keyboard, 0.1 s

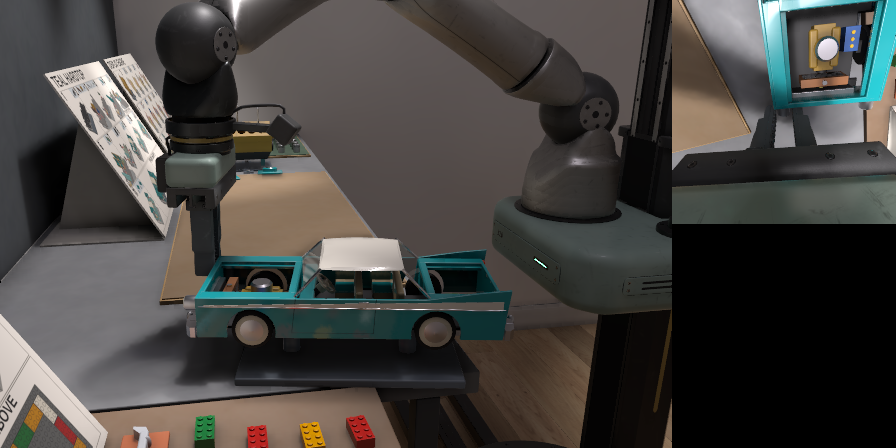R -138 234 619, -1 100 0, -3 0 -100, 19. Base. Camera 323, 0 30 95, 100 0 0

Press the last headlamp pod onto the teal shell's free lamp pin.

> a2 r3 z9
